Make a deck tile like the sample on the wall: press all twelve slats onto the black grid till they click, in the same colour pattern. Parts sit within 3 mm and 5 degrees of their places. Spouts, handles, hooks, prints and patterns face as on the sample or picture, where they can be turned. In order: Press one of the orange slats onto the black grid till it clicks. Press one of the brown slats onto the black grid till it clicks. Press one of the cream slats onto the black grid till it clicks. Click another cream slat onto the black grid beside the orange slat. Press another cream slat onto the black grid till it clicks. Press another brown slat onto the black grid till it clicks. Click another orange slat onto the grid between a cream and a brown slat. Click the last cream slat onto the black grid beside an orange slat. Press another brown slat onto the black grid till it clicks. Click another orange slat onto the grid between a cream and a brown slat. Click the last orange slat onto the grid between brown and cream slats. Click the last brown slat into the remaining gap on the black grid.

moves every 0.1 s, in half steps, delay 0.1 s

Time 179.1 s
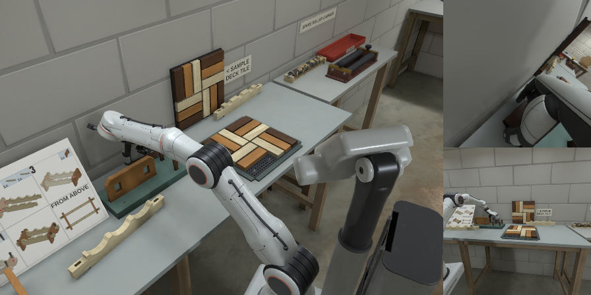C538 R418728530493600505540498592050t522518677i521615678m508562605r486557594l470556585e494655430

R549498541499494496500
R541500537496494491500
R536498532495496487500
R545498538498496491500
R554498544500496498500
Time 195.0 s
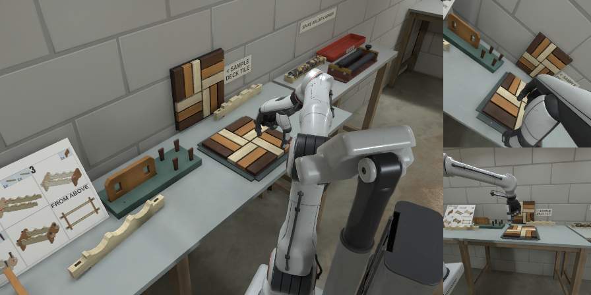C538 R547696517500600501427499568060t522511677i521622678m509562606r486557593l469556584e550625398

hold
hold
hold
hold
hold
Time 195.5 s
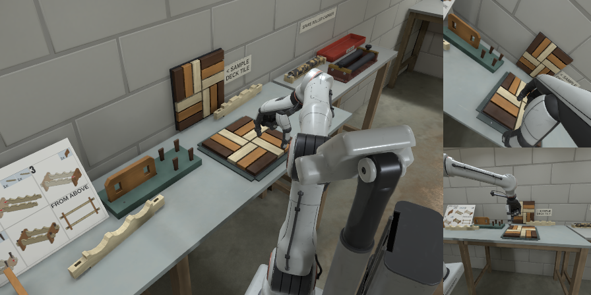C538 R547696517500600501427499568060t521511677i521622678m509562606r486557594l470556584e550625398

hold
hold
hold
hold
hold
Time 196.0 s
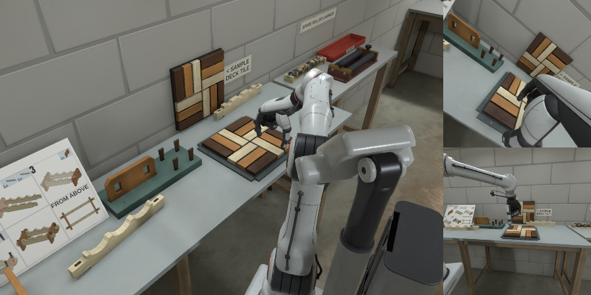C538 R547696517500600501427499568060t521511677i521622678m509562606r486557594l470556584e550625398

done
